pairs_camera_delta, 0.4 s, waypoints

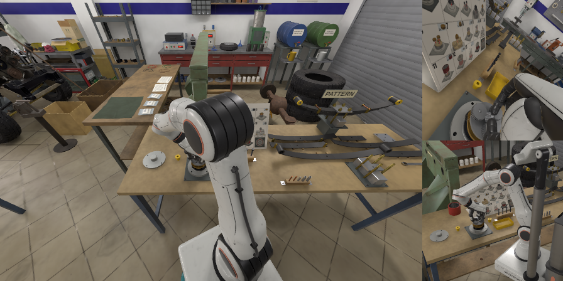R -67 104 803, -1 72 69, 100 0 2, 1, tips 24 50 154, 26 80 156, 9 64 89, -14 61 80, -32 60 73. Base. Camera 720, 0 -73 -68

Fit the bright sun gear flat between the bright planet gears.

position x=+0 y=+0 z=+2 rotation rx=-0.2 ry=-0.1 rz=+0.0 grip=+2 thumb thumb_x=+0 thumb_y=-2 thumb_z=+0 index index_x=+0 index_y=+1 index_z=+0 middle middle_x=+0 middle_y=+0 middle_z=+0 ring ring_x=+0 ring_y=-1 ring_z=+1 little little_x=+1 little_y=-1 little_z=+0 | base forward=+0 left=+0 turn_left=+0.0
